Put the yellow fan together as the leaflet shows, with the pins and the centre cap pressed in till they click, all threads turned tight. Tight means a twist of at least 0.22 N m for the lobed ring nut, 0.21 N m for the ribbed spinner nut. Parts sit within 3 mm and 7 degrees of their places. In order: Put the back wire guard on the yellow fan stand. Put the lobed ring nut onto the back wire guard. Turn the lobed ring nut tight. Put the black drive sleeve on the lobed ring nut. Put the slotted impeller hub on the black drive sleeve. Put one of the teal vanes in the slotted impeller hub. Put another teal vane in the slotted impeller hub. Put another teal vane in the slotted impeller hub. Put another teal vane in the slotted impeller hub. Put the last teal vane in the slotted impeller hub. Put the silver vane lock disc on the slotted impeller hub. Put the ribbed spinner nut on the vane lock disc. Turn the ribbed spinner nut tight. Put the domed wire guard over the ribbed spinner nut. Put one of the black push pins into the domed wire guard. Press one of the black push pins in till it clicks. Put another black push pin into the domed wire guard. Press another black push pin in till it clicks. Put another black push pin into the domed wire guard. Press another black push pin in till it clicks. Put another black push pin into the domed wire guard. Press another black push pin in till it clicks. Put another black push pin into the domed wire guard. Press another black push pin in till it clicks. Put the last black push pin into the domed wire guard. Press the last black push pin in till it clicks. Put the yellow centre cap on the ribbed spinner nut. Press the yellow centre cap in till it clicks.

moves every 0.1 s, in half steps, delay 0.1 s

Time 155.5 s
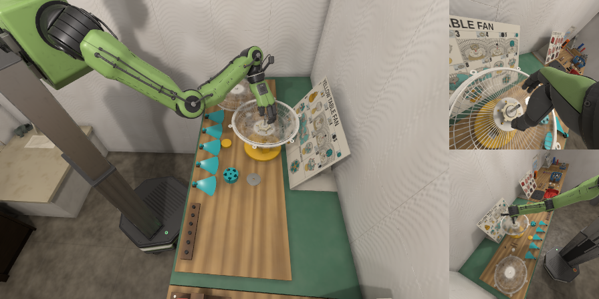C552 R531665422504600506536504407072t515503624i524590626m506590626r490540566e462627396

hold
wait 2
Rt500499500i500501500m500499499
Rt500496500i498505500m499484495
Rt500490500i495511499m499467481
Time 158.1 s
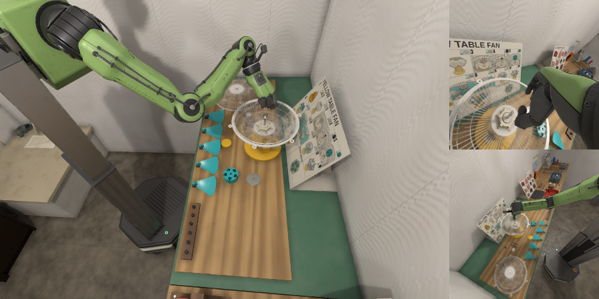C552 R531654422511599504549498413018t517524606i517570608m506543575r490540566e463626390

R498500503t500501499i501497499 B500500530
Rt500506498i501494497m500500497r500501498 B500500522
Rt500501500i500501500m500501500r500500501 B501500512
Ri499502501r500500501 B506500515
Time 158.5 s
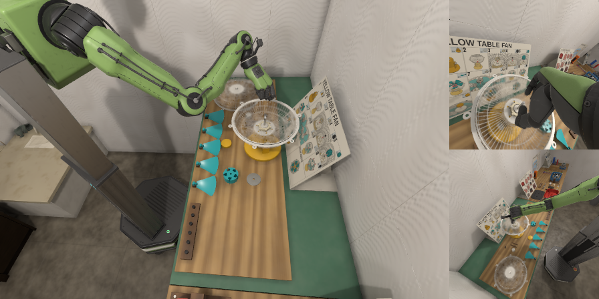C552 R529654435511599505554498416014t517525606i518566607m506543574r490540565e464626398

Rm500500502 B512500530
Ri500501500 B517501546
R503502513 B522501558
R501500511500498500500 B525501566
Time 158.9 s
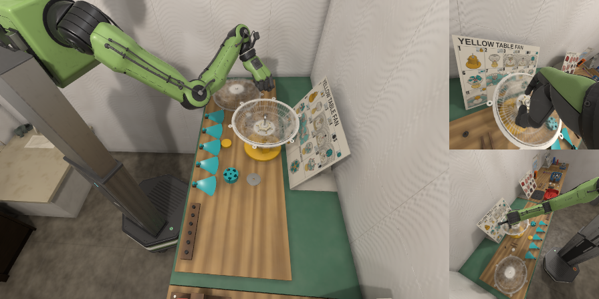C552 R529654447511599506560499420015t517526606i517568608m506544574r490540566e467626411

B527502569
B526502570
R497498497 B524501564
B521501554
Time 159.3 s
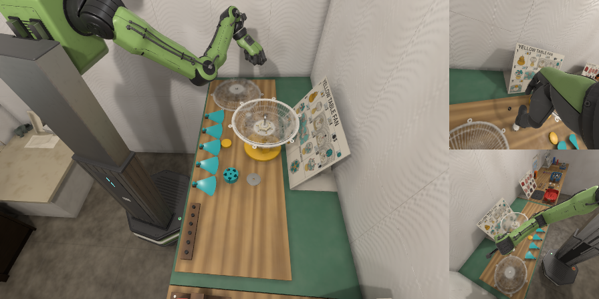C552 R525654492509599508575498434015t517526606i517569608m506543575r490540566e471626443

B517501544
R500498496500500500500 B511501530
B504500514
R501498493
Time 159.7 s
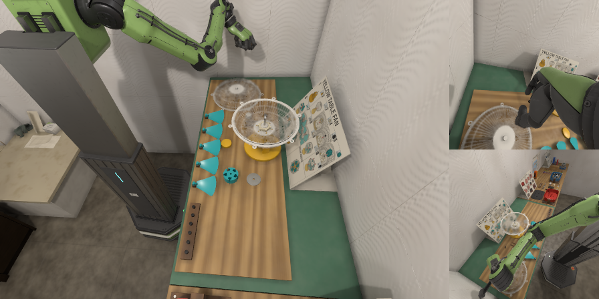C552 R514654526508599509585498447015t517526606i517569608m506543575r490540566e470626465

hold
hold
hold
hold
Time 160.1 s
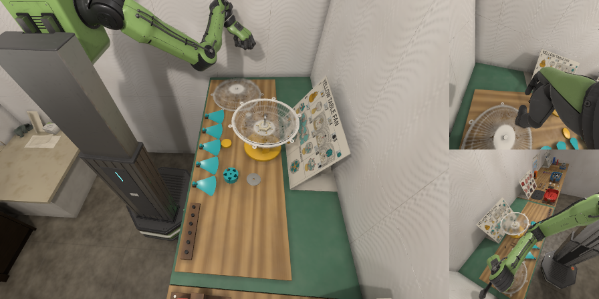C552 R514654525508599509585498447015t517526606i517569608m506543575r490540566e470626465

hold
hold
hold
hold
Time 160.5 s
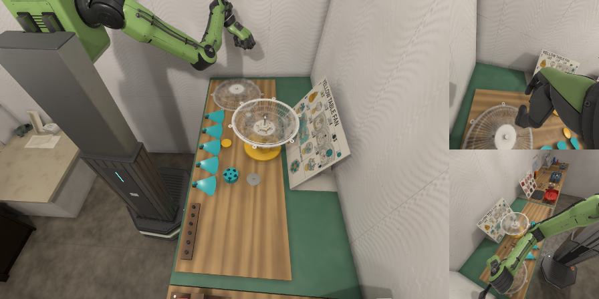C552 R514654526508599509585498447015t517526606i517569608m506543575r490540566e470626465

R509514495496502502500
R517530486493504504500
R530550472488504507500
R541566462484504509500
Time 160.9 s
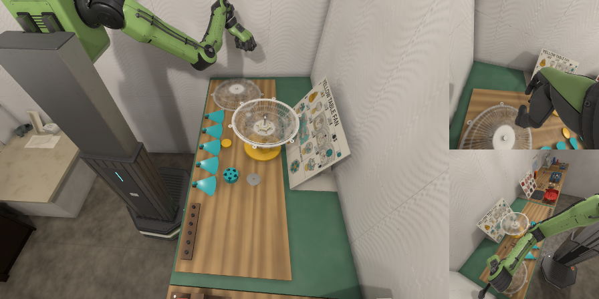C552 R516657524507600507584498446015t517526606i517569608m506543575r490540566e470626465

R545576453482504510500
R546578450484506509500
R544578446484504509500
R540576444486504508500
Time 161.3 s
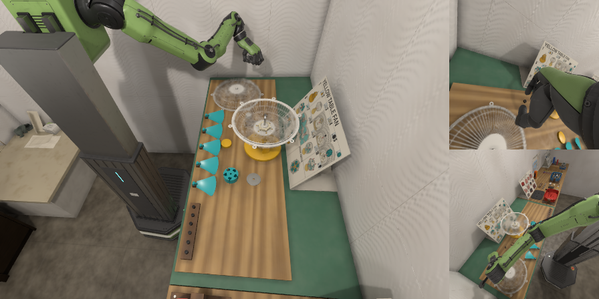C552 R525673515500600494582497443015t517526606i517569608m506543575r490540566e470626465

R537574439489504508500
R535574435490504508500
R532572430492502507500
R529570427492502507500
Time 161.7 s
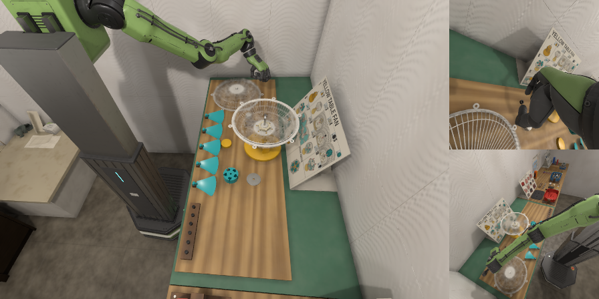C552 R533689502493599485581497441015t517526606i517569608m506543575r490540566e470625467

R525568425494500506500
R518568424496498505500
R510566424497498504500
R505558431501496502500
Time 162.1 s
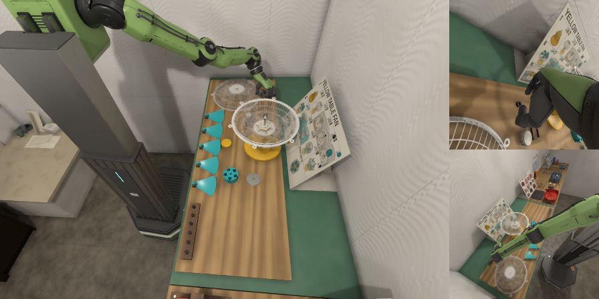C552 R538704486488597481581499441015t517526606i517569608m506543575r490540566e470624469

R503542451
R499528469502496499500
R499514485
hold
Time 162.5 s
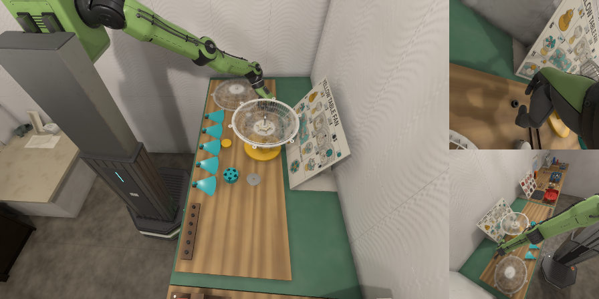C552 R539714474487597481582500443015t517526606i517569608m506543575r490540566e470623470

hold
hold
R498502501498496501500
R498508501499490503500
R500516500501482502500
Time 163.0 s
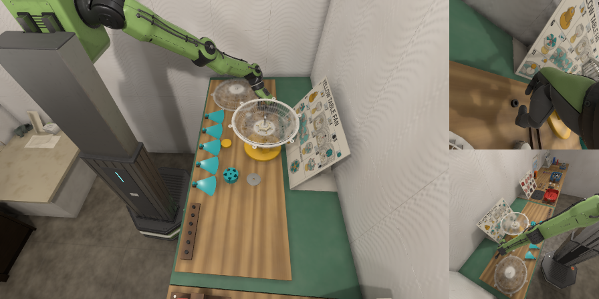C552 R539715474488597481583500445015t517526606i517569608m506543575r490540566e470624469

R501520502500476500500
R500522500500470500500
R500524500500470500500
R500522500502470499500
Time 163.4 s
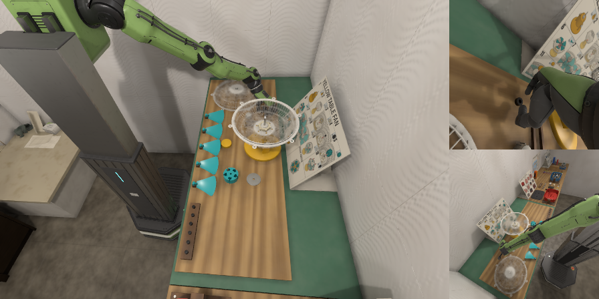C552 R539719474490597479591500459015t517526606i517569608m506543575r490540566e468627465

R501518502502474499500
R500512500500480500500
R500506500500488500500
R498504501
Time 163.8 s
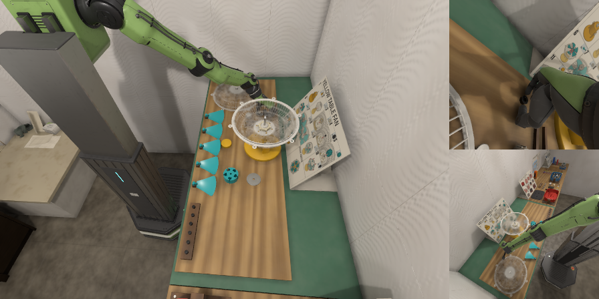C552 R539723474494597478597500477015t517526606i517568607m506543575r490540566e467630460

hold
R498504501500500500500
Ri500500501
hold
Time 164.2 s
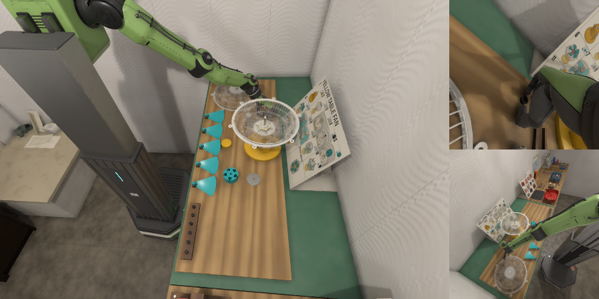C552 R539723474496597478598500480015t517526606i517568607m506543575r490540566e467630459

Rt501504500i500497501
Rt500505500i500496501
hold
Rt500503500i500496501
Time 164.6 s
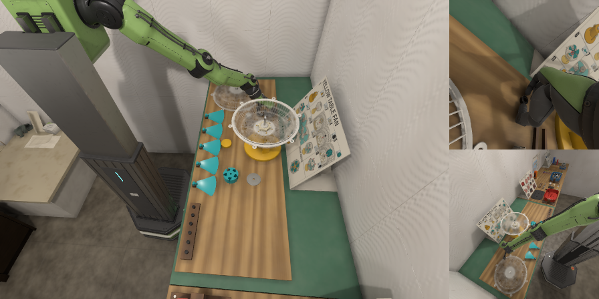C552 R540723474496597478598500480012t517528606i517567607m506543575r490540566e467630459

Ri500496501
Ri500496501
Rt500502500i500496501
Rt500503500i500496501
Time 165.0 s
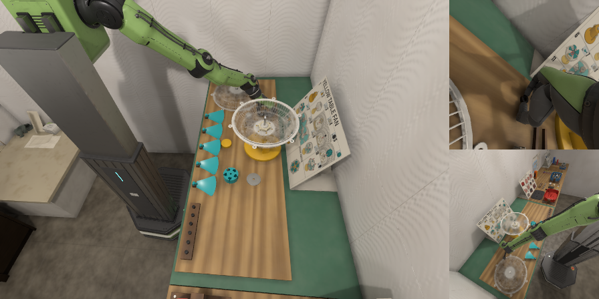C552 R540723474496597478598500480007t517531606i518563607m506543574r490540566e467630459

Rt500501500i500500501
Rt500500499i500498499m500500499r500500499
Rt501502498i501497498m500500497r500500497
hold
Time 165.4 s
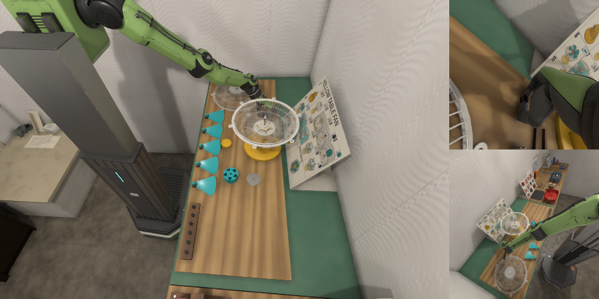C552 R540723474496597478598500480006t517532606i518562607m506543574r490540566e467630459

R498502501t501503499m500500497r500500497
R498498501500506500500i500497500m500500497r500500497
R498494501500512500500m500500497
R500488500498518501500m500500497r500500497
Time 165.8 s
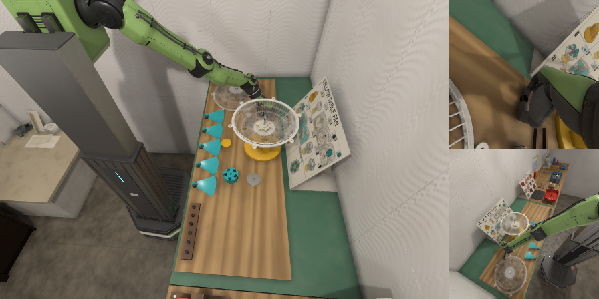C552 R539723474495597478597500477005t518532606i518561607m506543570r490540562e467630459

R500484500498524501500t500501500i500498500m500500497r500501498
R500478500500528500500m500501498
R499476498500530500500m500501500
R499476498500528500500
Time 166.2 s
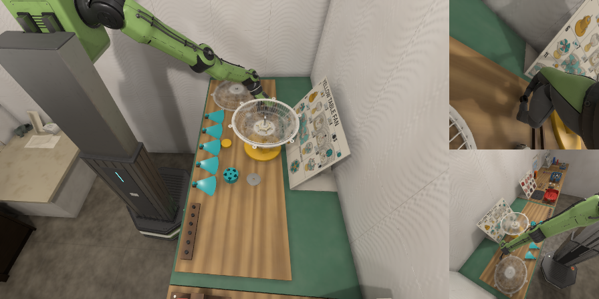C552 R539720474491597479593500463005t518532606i518561608m506543567r490541560e468628464

R498478501500524500500
R498482501500518500500
R497488499500512500500
R499494498500506500500
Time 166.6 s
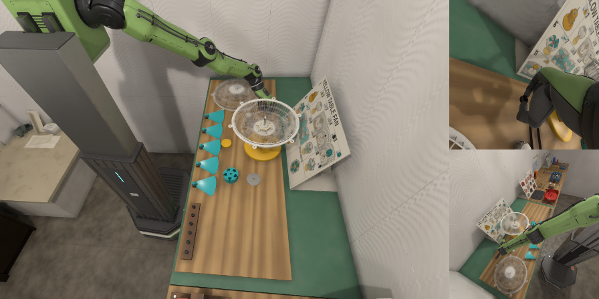C552 R539715474488597481585500447006t518532606i518561608m506544567r490541559e470624469

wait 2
R498500501
hold
R496494509496496502500
R494486517492492507500
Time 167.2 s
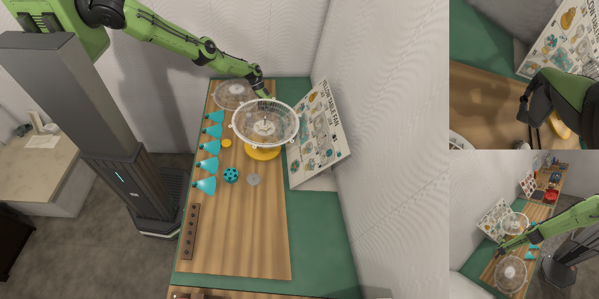C552 R539715474487597481583500445006t518532606i518561608m506544567r490541559e470623470

R489476529490486510500
R485466540487480514500
R477460549485476515500
R473458554486474517500
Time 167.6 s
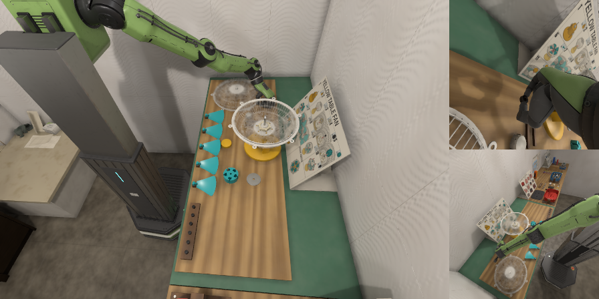C552 R537711478484595474587502451006t518532606i518561608m506544567r490541559e470624468

R466458558488472516500
R464456559490470515500
R461456558493470513500
R459454559494470510500
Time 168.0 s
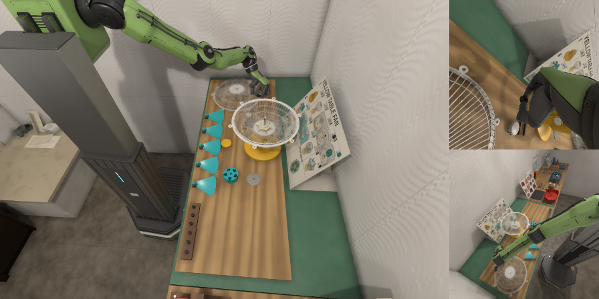C552 R530700491480590460595509472006t518532606i518561608m506544567r490541559e468627466

R456454556496468509500t500503499i501496498r500500501
R454454557498466508500
R455454555498466508500m500500499r500501500
R455452555499468507500t500504498m500500498r500501498
